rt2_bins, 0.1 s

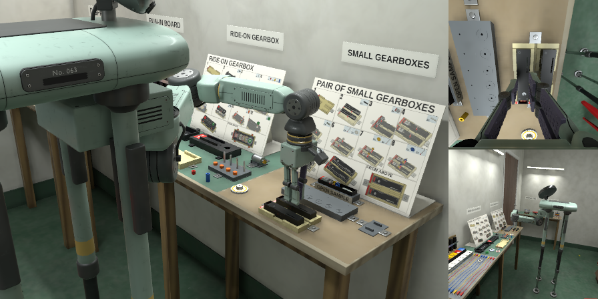R 586 -113 59, 0 0 -100, -100 0 0, 20. Base. Camera -261 -836 628, 59 71 -37, 77 -64 -1

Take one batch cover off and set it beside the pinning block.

0 127 130 133 128 128 146 149 128 128 128
